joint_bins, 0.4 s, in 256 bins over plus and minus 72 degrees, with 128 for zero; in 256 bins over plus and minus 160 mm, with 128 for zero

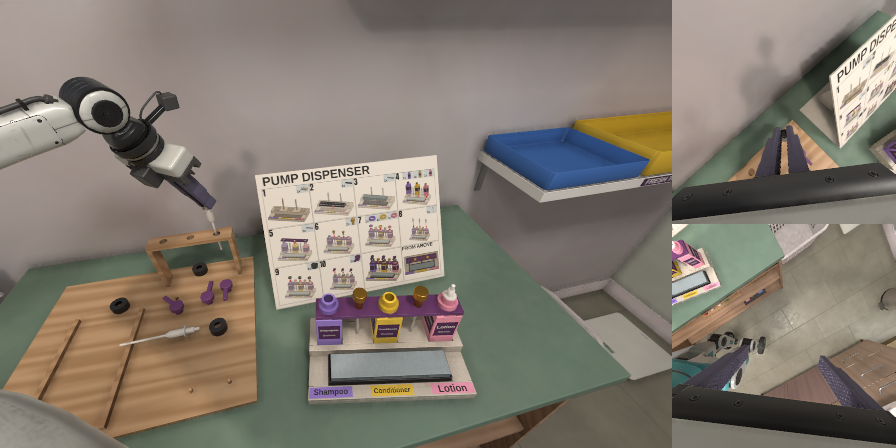R joints 16 116 11 111 -55 105 -155, 297 -412 387, 0 0 -100, 0 -100 0, 128. L joints 92 89 -84 100 84 -71 17, 492 518 232, 47 3 -88, 7 -100 0, 10. Torso joints 393. Base. Head 26 38. Camera 148 38 575, 71 34 -62, 44 -90 0

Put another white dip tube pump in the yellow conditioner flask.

128 128 128 128 128 128 128 255 145 120 136 127 131 103 133 15 128 128 128 128 128 128
